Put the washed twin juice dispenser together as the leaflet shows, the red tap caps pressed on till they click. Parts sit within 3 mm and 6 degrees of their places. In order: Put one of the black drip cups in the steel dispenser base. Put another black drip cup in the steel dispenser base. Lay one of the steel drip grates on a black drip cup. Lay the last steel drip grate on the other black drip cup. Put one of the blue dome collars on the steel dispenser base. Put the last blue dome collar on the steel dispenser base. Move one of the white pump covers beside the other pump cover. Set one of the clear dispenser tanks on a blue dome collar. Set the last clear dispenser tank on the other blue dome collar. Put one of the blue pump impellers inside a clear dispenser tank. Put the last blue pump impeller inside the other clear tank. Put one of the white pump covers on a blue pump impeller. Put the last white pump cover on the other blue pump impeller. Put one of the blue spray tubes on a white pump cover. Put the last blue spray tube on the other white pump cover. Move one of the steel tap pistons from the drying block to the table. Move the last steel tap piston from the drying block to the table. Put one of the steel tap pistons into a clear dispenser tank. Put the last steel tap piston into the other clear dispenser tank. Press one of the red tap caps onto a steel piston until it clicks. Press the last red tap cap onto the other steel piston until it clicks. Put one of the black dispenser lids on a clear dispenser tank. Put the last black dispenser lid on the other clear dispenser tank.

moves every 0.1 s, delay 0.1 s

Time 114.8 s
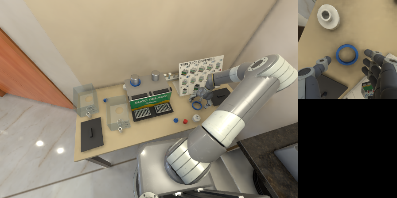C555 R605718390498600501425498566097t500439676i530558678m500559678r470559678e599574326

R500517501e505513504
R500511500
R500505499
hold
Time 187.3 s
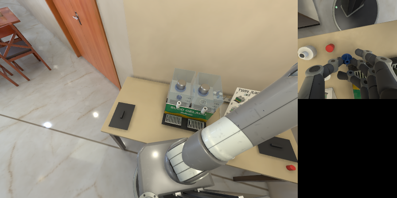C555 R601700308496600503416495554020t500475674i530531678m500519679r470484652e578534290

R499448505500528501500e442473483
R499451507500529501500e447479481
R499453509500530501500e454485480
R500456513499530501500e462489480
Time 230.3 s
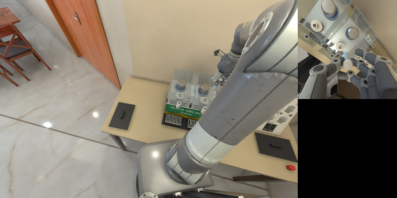C555 R599635370509600504591491540011t500481676i530531678m500515677r470484652e550525289

R493522495499505501500
R498512499
R499504500500500500500
hold
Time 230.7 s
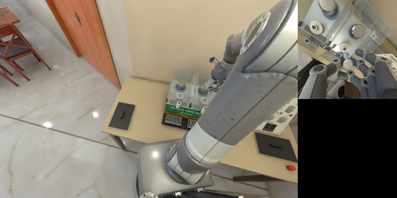C555 R597641369508600503593491535011t500481676i530531678m500515677r470484652e550525290

hold
R500507500500501499500
R499515499501501498500
R498521500
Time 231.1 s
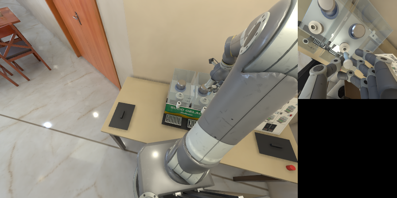C555 R597644369510599503593490535011t500481676i530531678m500515677r470484652e550525291

R498522500501501499500
R500520500
R500515499
R500508499
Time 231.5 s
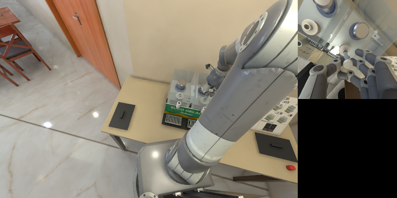C555 R596653369511599504594489534011t500481676i530531678m500515677r470484652e553526294

hold
hold
hold
R500503500500501499500
R500506501500502499500e504502501
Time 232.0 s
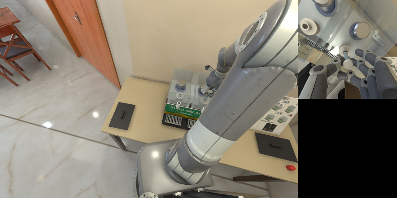C555 R597654369511599504594488533011t500481676i530531678m500515677r470484652e553527295

R500509501
R500510500
R500510500
R500508500
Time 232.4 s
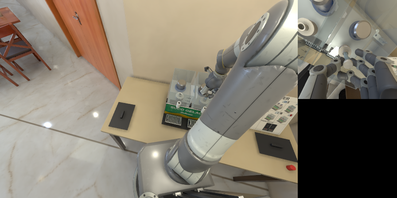C555 R597657369512599504594488532011t500481676i530531678m500516677r470484652e555528297

R500505500
hold
hold
hold
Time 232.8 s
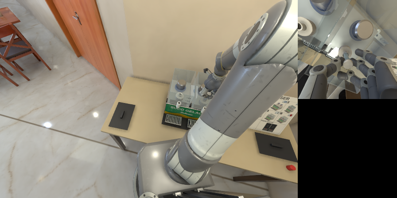C555 R597659369512599504594488532011t500481676i530531678m500516677r470484652e556528297

Rt500488499m500506499
Rt500490498
Rt500492497m500506499
Rt500486500m500508500
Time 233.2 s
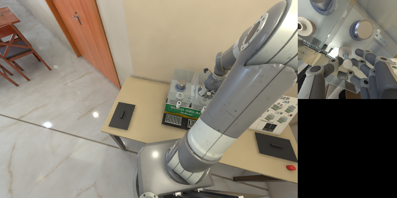C555 R597659369512599504594488532024t500473674i530531678m500521676r470484652e556528297

Rt500491502m500511502
Rt500494502m500511502
Rm500507502
Rt500500501
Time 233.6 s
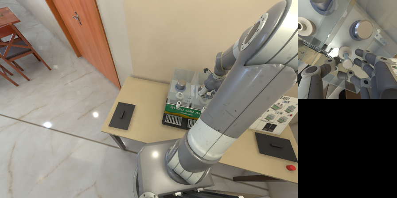C555 R597659369512599504594488532044t500465675i530531678m500532677r470484652e556528297

hold
hold
hold
hold
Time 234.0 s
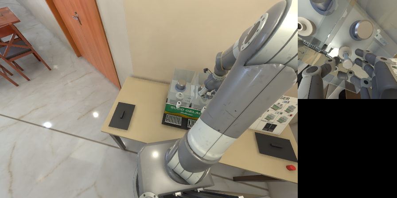C555 R597659369512599504594488532045t500465676i530531678m500533678r470484652e556528297

R501489500500499500500
R502477501500498500500
R505466504500494500500
R510458509500488500500
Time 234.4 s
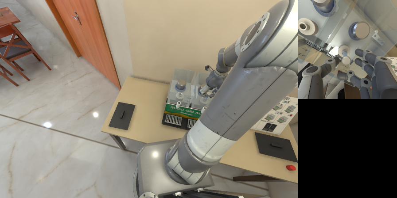C555 R598650370512599505592487536045t500465676i530531678m500533678r470484652e553526293

R516458515500481500500
R520462519499475501500
R522472521499472501500
R523480522499471500500
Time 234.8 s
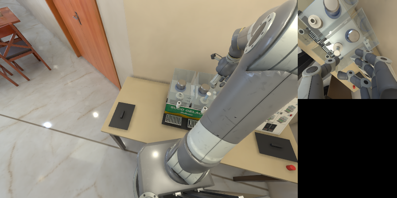C555 R606633377509599508574488567045t500465676i530531678m500533678r470484652e555526293

R523487521499471500500
R523492521500471500500
R524496522500471500500
R523499522500471500500e529515515
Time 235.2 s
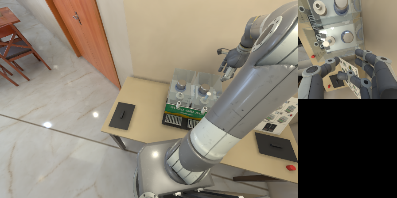C555 R616629387504599510537489592045t500465676i530531678m500533678r470484652e565531299

R522504521500471500500
R523507521500471500500
R523511522500472500500
R522516522500472500500
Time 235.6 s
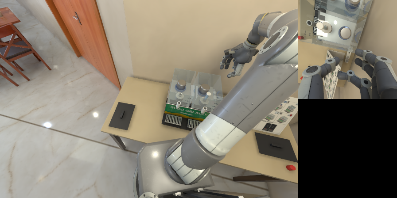C555 R626632397499600510493490599045t500465676i530531678m500533678r470484652e578541307

R523521521500471499500
R523526521500471499500
R521534521500472499500
R520542520500474499500
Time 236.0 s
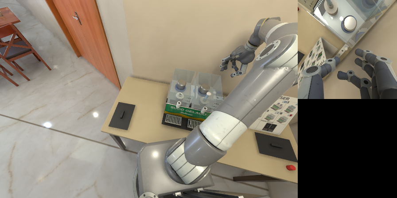C555 R636644406496600507451491587045t500465676i530531678m500533678r470484652e590556318

R516547516500479499500
R512550512500485500500
R508550508501490499500
R504550504501494499500
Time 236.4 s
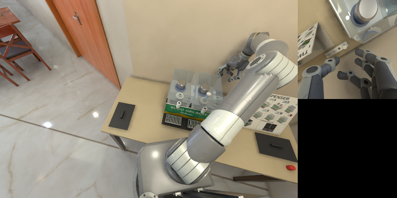C555 R642666412494600505431492571045t500465676i530531678m500533678r470484652e597572326

R501546501e511520503
R500543500
R500541500
R500539500
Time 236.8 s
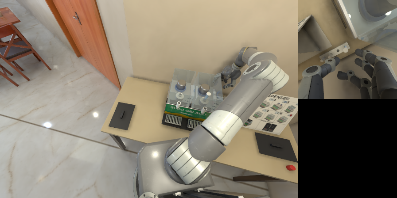C555 R642686412494600505429492570045t500465676i530531678m500533678r470484652e601581328

R500533500
R500524500
R500512500
hold
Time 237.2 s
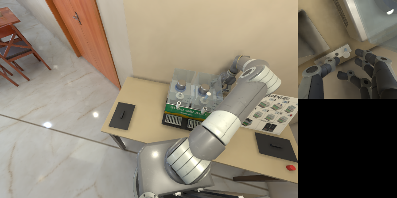C555 R642697412494600506429492570045t500465676i530531678m500533678r470484652e603587330

hold
hold
hold
R500508500500497500500
R500516500500494500500
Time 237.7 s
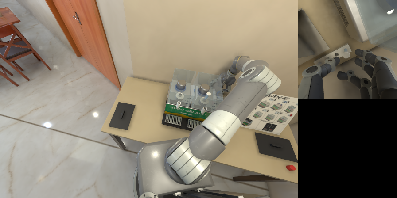C555 R642698413494600506429492570045t500465676i530531678m500533678r470484652e603588330

R500520500500495500500
R500520500500497500500
R499520499
R500518500
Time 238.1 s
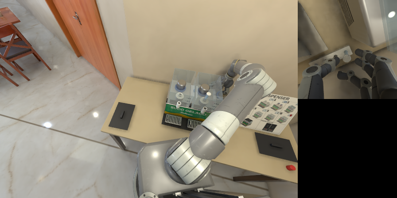C555 R642706412493600505424492565045t500465676i530531678m500533678r470484652e604594332

R500514500
R499509500
R499504500
hold
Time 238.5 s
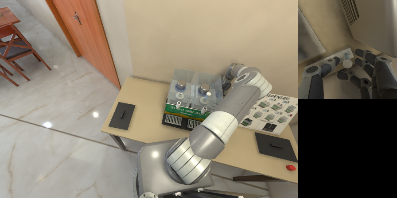C555 R642712412494600505424492565045t500465676i530531678m500533678r470484652e604597332

hold
Rt500512500m500492500
R500500500t500513500m500489499
Rt500514500m500489499
Rm500489498
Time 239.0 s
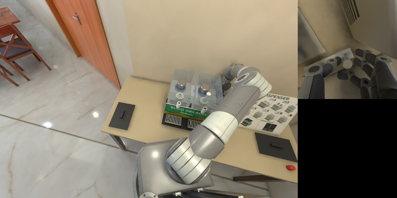C555 R642712412494600505424492565027t500474676i530531678m500525678r470484652e604597332

Rm500489498
Rm500489498
Rt500502500m500490497
Rt500504499m500488496
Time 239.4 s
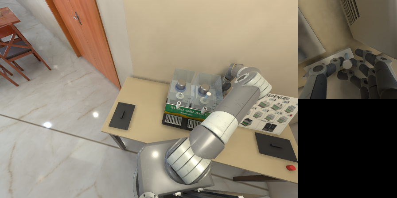C555 R642712412494600505424492565012t500479677i530531678m500515676r470484652e604597332

Rt500506498
Rt500508497
Rt500510496
Rt500512495
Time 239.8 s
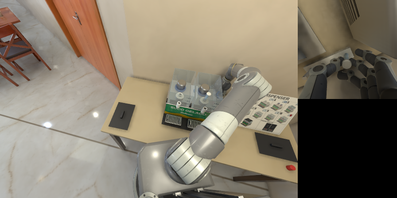C555 R642712412494600505424492565011t500479676i530531678m500514676r470484652e604597332

R500499500t500513495
R500494500
R500489500
R500486500
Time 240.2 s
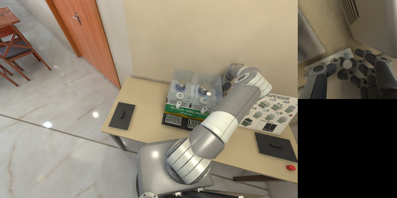C555 R642710412494600505424492565011t500481676i530531678m500515677r470484652e604595332

R500483500
R500475500
R500467500
R500462500
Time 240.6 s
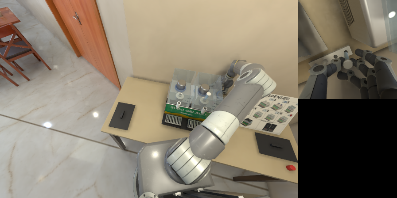C555 R642701412494600506424492565011t500481676i530531678m500515677r470484652e603588330

R500461500
R500459500
R499457499e496481492
R498453499
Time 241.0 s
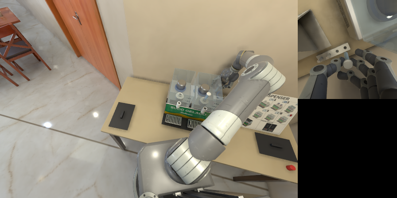C555 R642683413494600506424492565011t500481676i530531678m500515677r470484652e601579327

R498450498500501500500
R496448497500503500500
R493448495499504500500
R490448493499505501500
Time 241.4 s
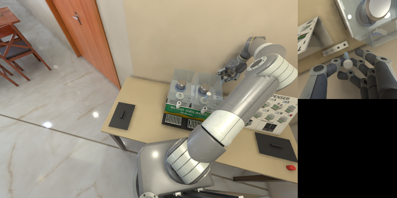C555 R641660411494600506426492567011t500482676i530531678m500515677r470484652e596567323

R488450491499507501500
R485451488500510500500
R481453486500512500500
R477456484499514501500
